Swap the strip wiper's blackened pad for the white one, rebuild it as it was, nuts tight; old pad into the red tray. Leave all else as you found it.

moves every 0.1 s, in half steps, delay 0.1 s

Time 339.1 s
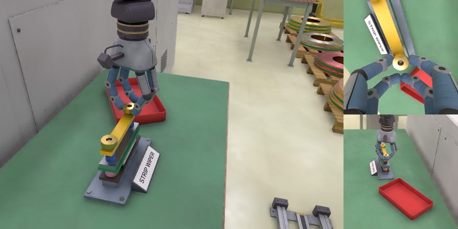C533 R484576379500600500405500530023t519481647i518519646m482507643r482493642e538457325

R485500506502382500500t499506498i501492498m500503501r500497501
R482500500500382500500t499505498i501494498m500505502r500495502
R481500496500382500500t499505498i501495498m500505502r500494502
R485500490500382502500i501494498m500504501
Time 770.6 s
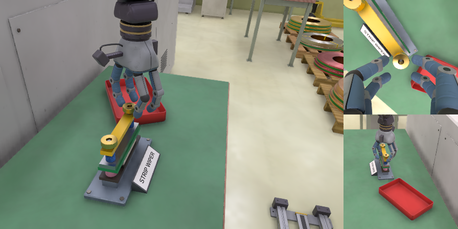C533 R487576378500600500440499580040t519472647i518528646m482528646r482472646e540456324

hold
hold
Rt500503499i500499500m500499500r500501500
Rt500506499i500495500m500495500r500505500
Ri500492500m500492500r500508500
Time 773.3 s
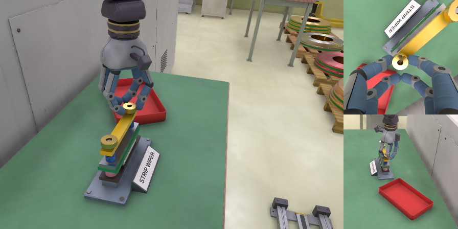C533 R480576379500600500426500432024t519480647i518520646m482508643r482492643e536458325

R490500487500392502500t499508497m500501500r500499500
R496500484500392500500i501490497
R500498482502392502500
R500500484502396502500t500510497i501489496m500499500r500501500
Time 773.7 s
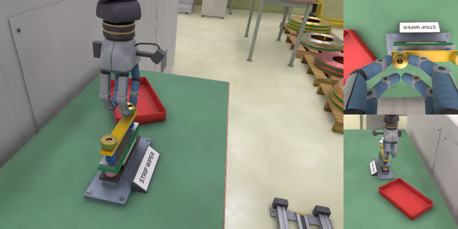C533 R479576376500600500502500400025t519479647i518520646m482509643r482491643e535458324

R504500485500410500500t500511496i501486495m500497499r500503499
R503500490500432500500t500513495i501484494m500495498r500505498
R501500494500460500500t499512496i501484495
Ri501485495m500497499r500503499
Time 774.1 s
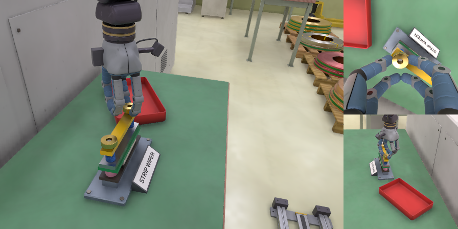C533 R480576373500600500555500417024t519480646i518520646m482507642r482493642e536457322

Ri501485495m500498499r500502499
hold
Rt499508498i501489497m500499500r500501500
R498500500500506500500t500503499i500496499
R498500500500514500500t500499500i500501500m500501500r500499500
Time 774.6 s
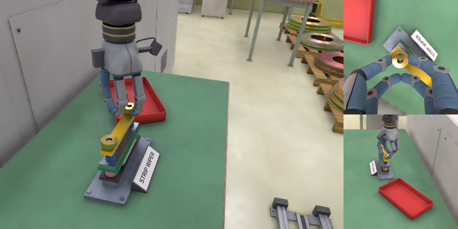C533 R480576373500600500558500418024t519479647i518520646m482507642r482493642e536457322

R498500502500528500500
R497500506500544500500t500499500i500501500m500501500r500499500
R497500512500572500500m500501500r500499500
R498500514500598500500t500498499i500503499m500503500r500497500
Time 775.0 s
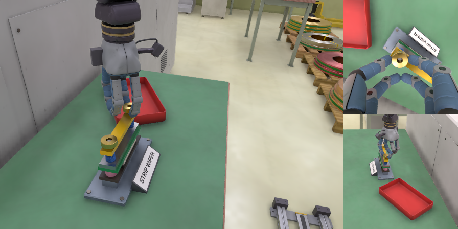C533 R479576374500600500541500409028t519477647i518521647m482508642r482492642e536457323

R500500516498614500500t500493500i500507500m500511502r500489502
R502500518498616500500m500516503r500484503
R506500517498616500500m500515503r500485503
R510502515500616498500t500499500i500502500m500511502r500489502
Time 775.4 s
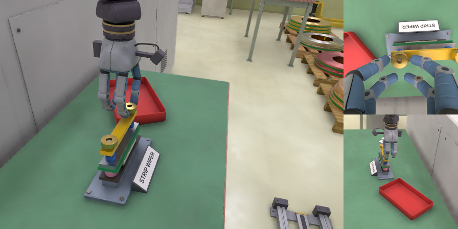C533 R479576377500600500469500405038t519472647i518526646m482516644r482484644e535458324

R514502513500616498500t499501500
R515500510498616500500r500496501
R515498506498616500500m500502501
R517500504500616500500
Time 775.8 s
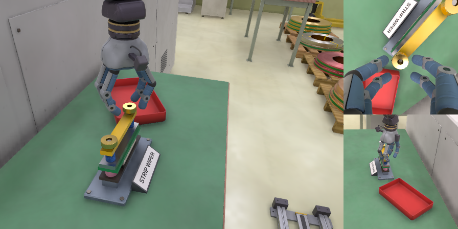C533 R482576380500600500406500466041t518471647i518528647m482527646r482473646e537458326

R518502500500616500500
R518500496500616500500
R515500492498616500500
R513500490498616500500
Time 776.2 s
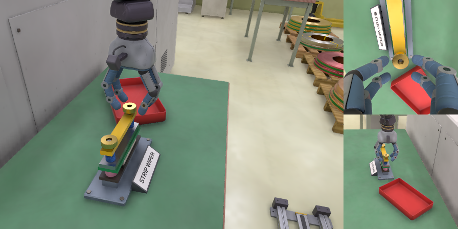C533 R485576380500600500407500536041t518472647i518528647m482528647r482472646e538457325

R513500488498616500500
R508500485500616498500
R506500483500616498500
R502500482500616500500
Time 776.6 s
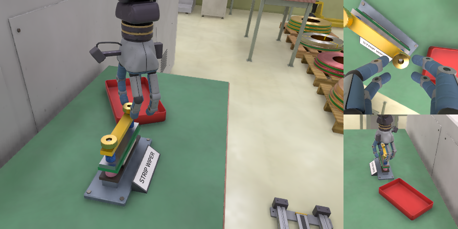C533 R487576377500600500471500596041t518472647i518528647m482528647r482472646e540455323

R500500482498616500500
R496500482498616500500
R490502485498616500500
R488500487500616500500
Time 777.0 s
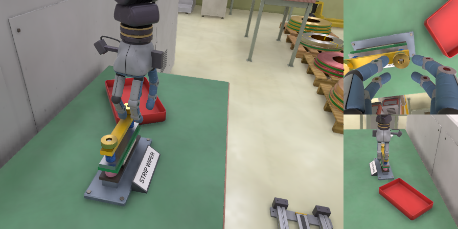C533 R487576373500600500550500587041t518472647i518528647m482528647r482472646e540455321

R487500489500616500500
R485500492500616500500
R483500496498616500500
R482500498498616500500
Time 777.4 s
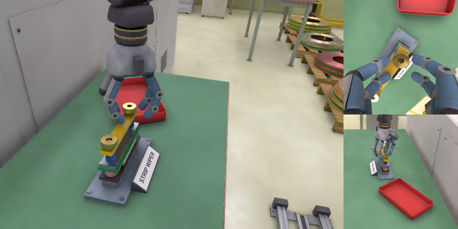C533 R484576371500600500597500523041t518472647i518528647m482528647r482472646e539455321

R482500502498616500500
R484502504500608498500
R490500503500570500500
R496500500500528500500
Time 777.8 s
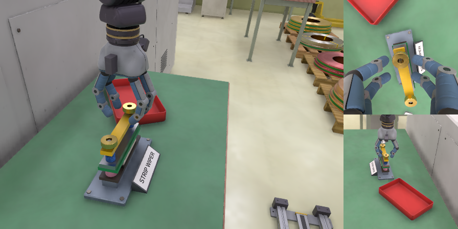C533 R481576372500600500590500456041t518472647i518528647m482528647r482472646e537456321

hold
hold
R500500500500500500500t500502500i500498500m500498500r500501500
Rt500505500i500495500m500495500r500505500
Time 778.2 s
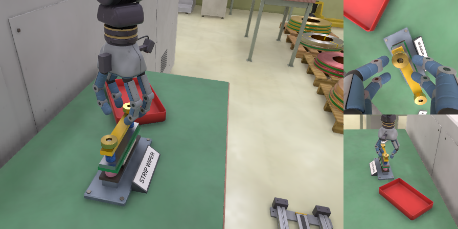C533 R481576372500600500583500445040t518472647i518528647m482528647r482472646e537456321

Ri500492500m500495500r500508500
Rt500505500i500495500m500495500r500504500
Rt500505500i500495500m500495500r500504500
Rt500505500i500496500m500495500r500504500
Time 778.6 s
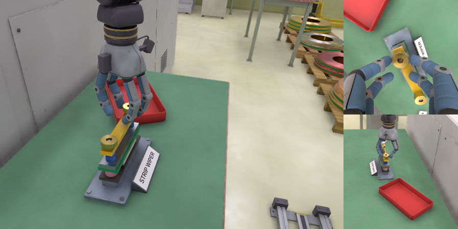C533 R481576372500600500583500445028t518478647i518522647m482522647r482478646e537456322

Rt500502499i500495499m500496499r500504499
Rt500506498i500489497m500491497r500509497
Rt500510495i500483493m500486494r500514494
Rt500511496
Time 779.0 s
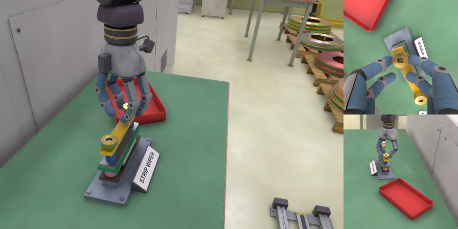C533 R481576372500600500583500445025t518479646i518520647m482513644r482487644e537456321

R500500500500498500500t500512496i500482494m500490497r500510497
R502498500500490500500m500496499
R502498500500480500500r500503500
R506498497500460500500
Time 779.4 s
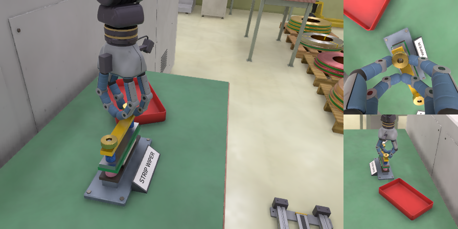C533 R481576372500600500587500451024t518480646i518520647m482507642r482494642e537456321

R510500497500438500500
R514500498502412500500i500484494m500499499r500502499
R516500500502394500500t500510497i500485495m500499500r500501500
R516498500500384500500i500485495m500500501r500500501
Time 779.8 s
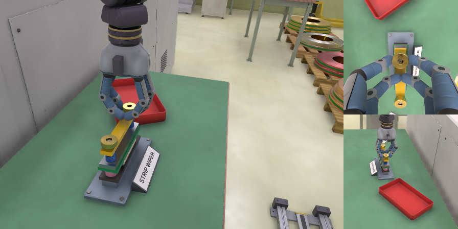C533 R484576372500600501600500504024t519480646i518520647m482507642r482493642e538455321

R516498502500382500500t500508498i500488496m500502501r500498501
R515500508500380502500
R512500515502380502500t499507498m500502500r500498500
R508500517502380500500t499505498i501490497m500503501r500496501
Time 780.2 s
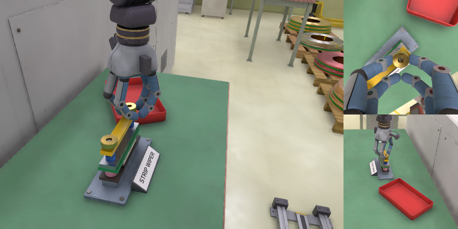C533 R487576373500600500565500576025t519480647i518521647m482509643r482492643e540455321

R506500517502380500500t499504498i501491497m500504501r500495501
R504500518500382500500i501492497m500504501
R502500516500382500500t500506498i501489496m500501500r500499500
R498500516500382500500t500510497i501485495m500495498r500506498
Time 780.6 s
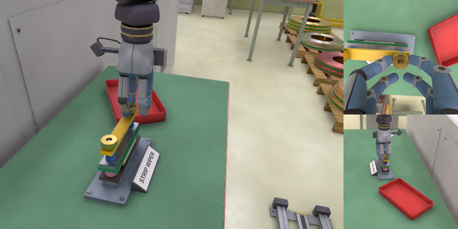C533 R488576376500600500498500600025t519479646i518521647m482512644r482487644e540455323

R494498517500380500500t500508498i501487496m500496499r500504499
R489500513502380500500t499509498i501484495m500495499r500505499
R489500513502380500500t499510497i501484495m500496499r500504499
R485500508500382500500t499508497i501486495m500499500r500501500
